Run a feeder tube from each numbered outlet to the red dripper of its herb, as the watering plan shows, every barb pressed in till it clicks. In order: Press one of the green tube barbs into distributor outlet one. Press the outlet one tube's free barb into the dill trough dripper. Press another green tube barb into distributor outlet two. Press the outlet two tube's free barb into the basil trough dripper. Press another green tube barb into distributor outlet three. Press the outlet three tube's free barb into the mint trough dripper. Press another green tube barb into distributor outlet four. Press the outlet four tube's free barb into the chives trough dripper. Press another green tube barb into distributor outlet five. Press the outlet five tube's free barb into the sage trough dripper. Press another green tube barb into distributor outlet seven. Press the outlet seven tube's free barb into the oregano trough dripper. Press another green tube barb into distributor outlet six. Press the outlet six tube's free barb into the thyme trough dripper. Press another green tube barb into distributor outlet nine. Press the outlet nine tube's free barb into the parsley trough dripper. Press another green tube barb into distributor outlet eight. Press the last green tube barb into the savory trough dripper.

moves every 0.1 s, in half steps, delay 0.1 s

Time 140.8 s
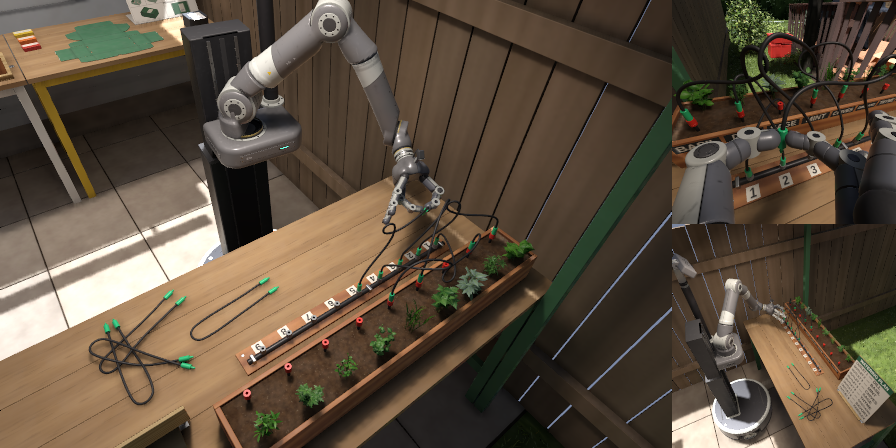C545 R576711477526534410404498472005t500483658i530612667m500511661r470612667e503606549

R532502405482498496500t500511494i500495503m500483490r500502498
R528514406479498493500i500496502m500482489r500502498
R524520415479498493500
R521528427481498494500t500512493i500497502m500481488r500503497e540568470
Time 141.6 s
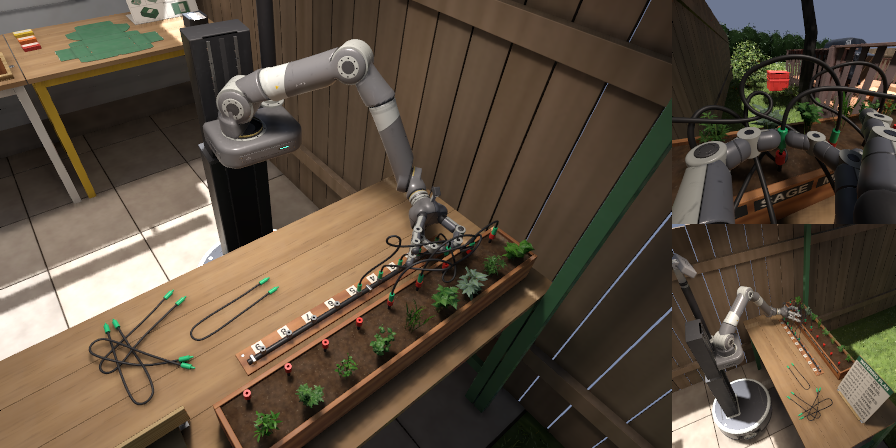C545 R586719446528509404404498472005t500483658i530604672m500511661r470608670e518631538

R503508486t500515491m500477485
R501502494
R500500498t500516490i500498501m500476484r500503498
Ri500497501m500475483
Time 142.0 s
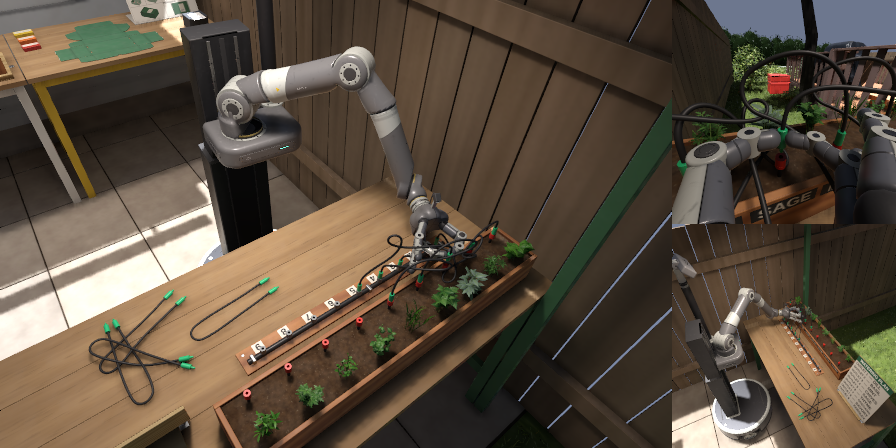C545 R587720444528508404404498471005t500484659i530602673m500511661r470607671e519633538

hold
Rt500517489i500497501m500474482r500502498
Ri500497501m500473481
hold
Rt500518488i500497501r500503498
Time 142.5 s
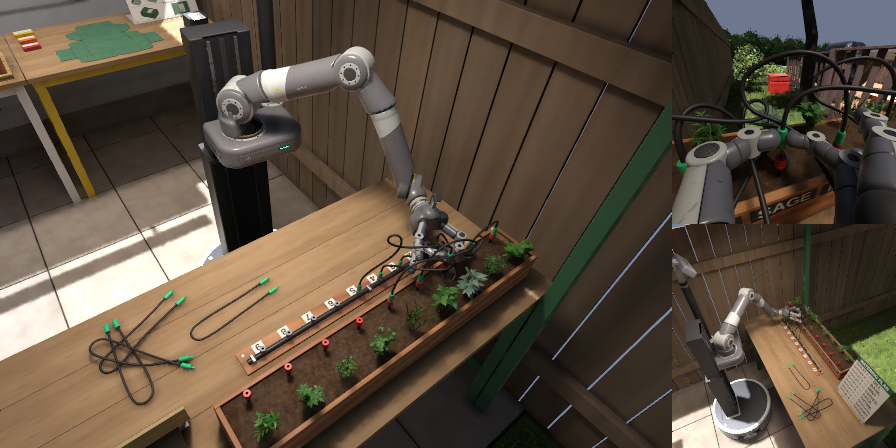C545 R587720444528508404404498471004t500483659i530597675m500511660r470604673e519633537

hold
hold
hold
R499506498497500497500
R498510500495500497500
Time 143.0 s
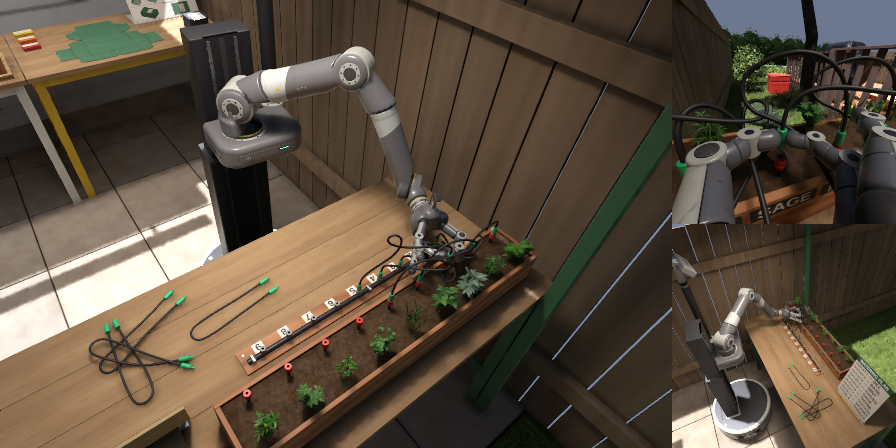C545 R587721444528507404404499471004t500484659i530595675m500511660r470604673e519634538

R500512500497500497500
R500512500
R500512500
R500512500498500500500
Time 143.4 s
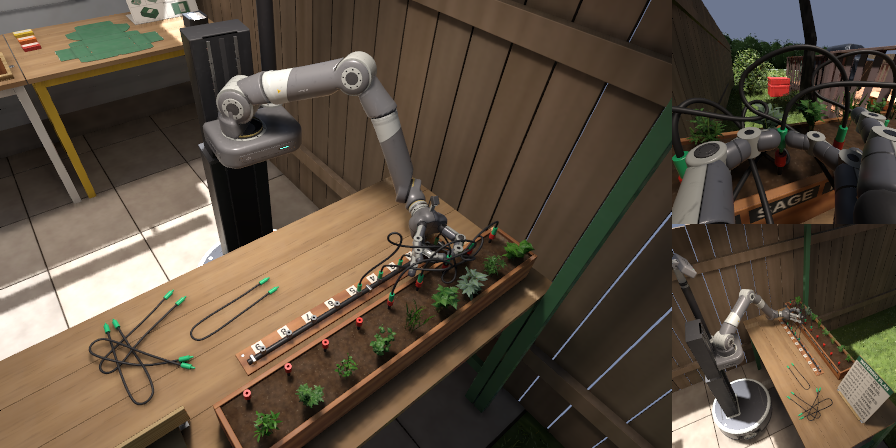C545 R587723444529505404404500471004t500484659i530595675m500511660r470604673e521637538

R500514502496500499500
R497518503494500499500
R497522503
R500526502498500500500
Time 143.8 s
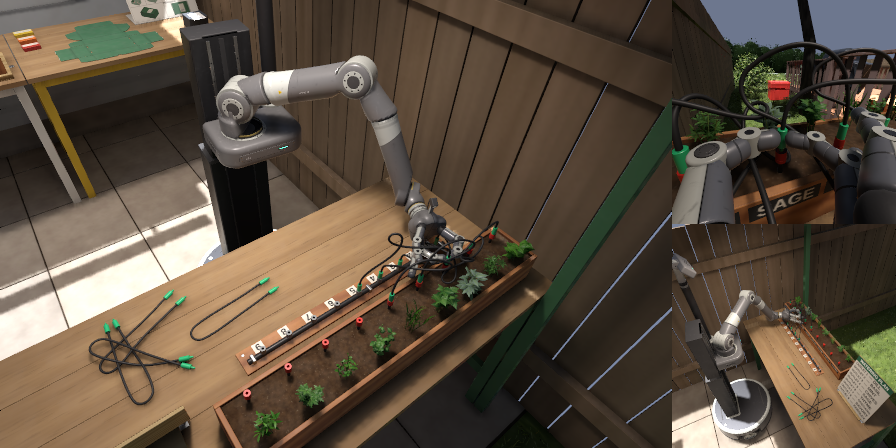C545 R587724444529501404404500471004t500484659i530595675m500511660r470604673e522640538

R498530501
R498536501
hold
hold
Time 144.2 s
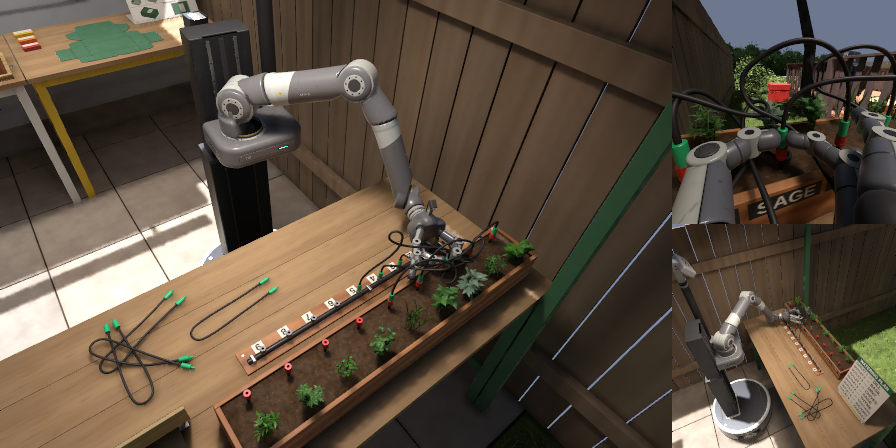C545 R587725444529500404404500471004t500484659i530595675m500511660r470604673e523642538

hold
hold
R498516501
R498508501i500500501r500505497
R498504501t500512492i500507497m500481487r500509494
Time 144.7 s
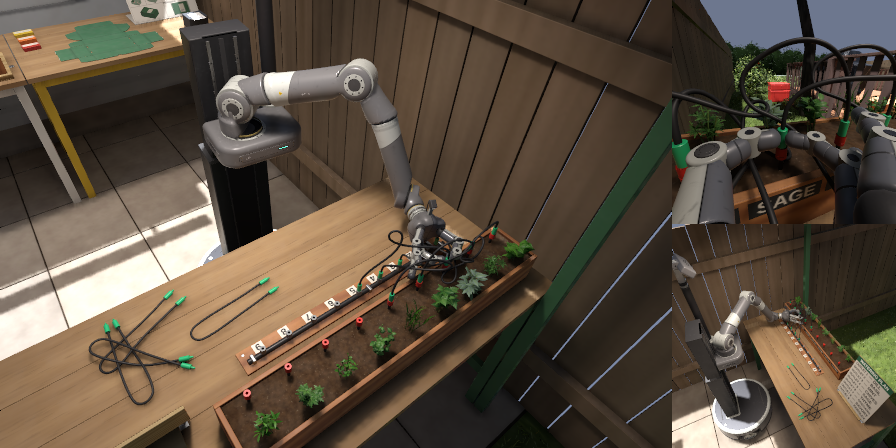C545 R587725444529501404404500471004t500484659i530595676m500511661r470604673e522641539

Rt500501497i500516491m500497495
Rt500492500i500522487m500509499r500513490
Rt500491501m500512500r500511491
Rt500491501i500514489m500513501r500511491
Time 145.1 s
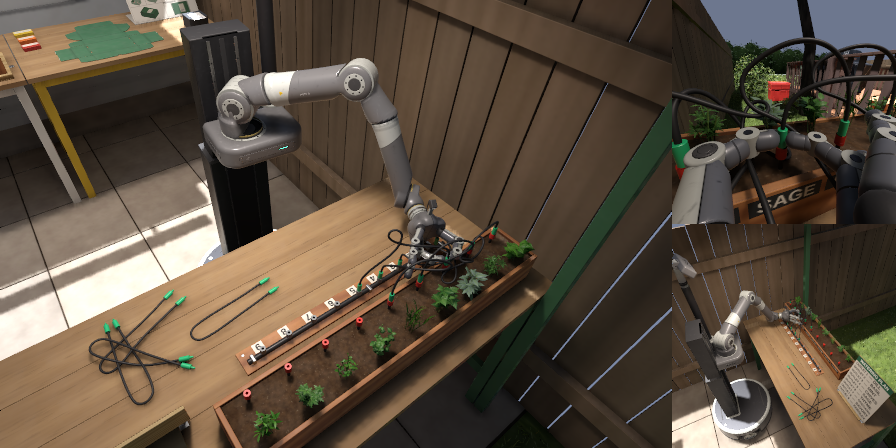C545 R587726444529501404404499471014t500479658i530617664m500516659r470614666e522641539

R497500505t500493499i500508493m500510501r500512490
R494496515i500505496r500512490
R493492523m500504501r500511489
R494480527506500501500i500504496m500502501r500510489
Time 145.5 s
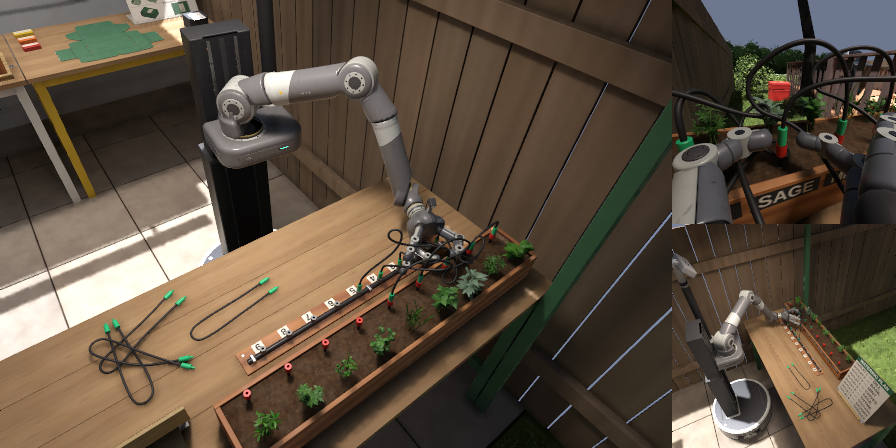C545 R586725447529501404404499471030t500473657i530623659m500526660r470623658e522639540

R499466533512500503500t500500501i500502498m500498500r500510489
R505454542516502504500t500501501m500496500r500510489
R512450552519502506500t500502501r500503497
R513452567525500508500t500503500r500500501
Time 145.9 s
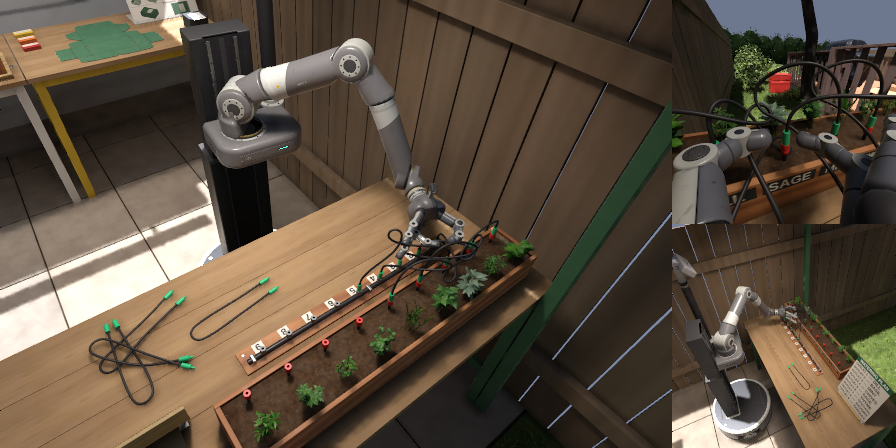C545 R587716456529513405404499471027t500473658i530625657m500523660r470628653e516625543

R505458577531500509500r500498502
R487466583535502510500r500497502
R470476585537502511500r500498502
R451484579537500511500
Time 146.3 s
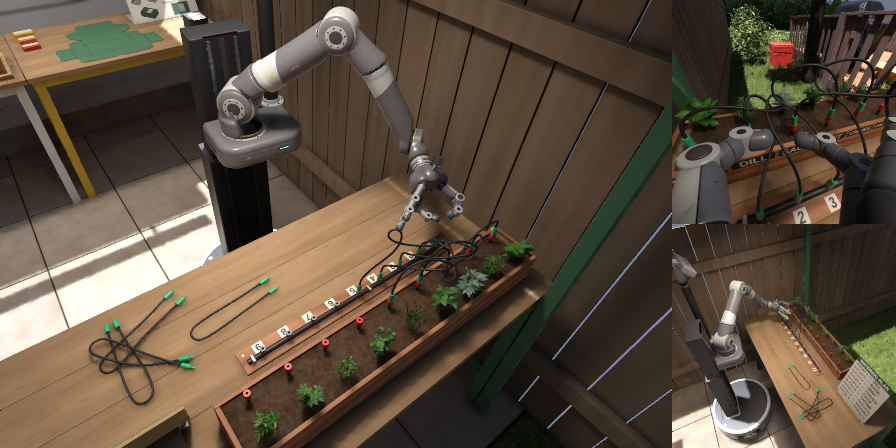C545 R584709475527538412404500471024t500475658i530625657m500523660r470625656e504606547

R435492569535500510500
R424508546526502502500
R417522520517502490500
R407536493519500482500
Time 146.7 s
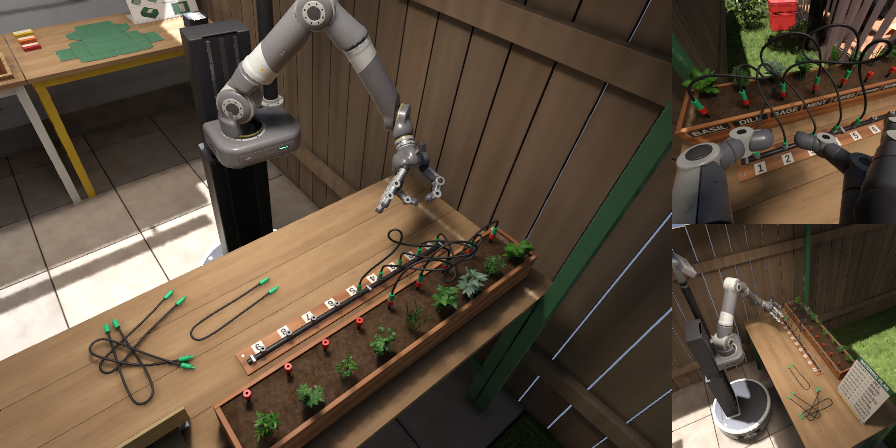C545 R568710486527554421404506471024t500475658i530625657m500523660r470625657e490594547

R395542475525500479500
R389544466535502481500
R394542461542504485500
R404540461542508489500
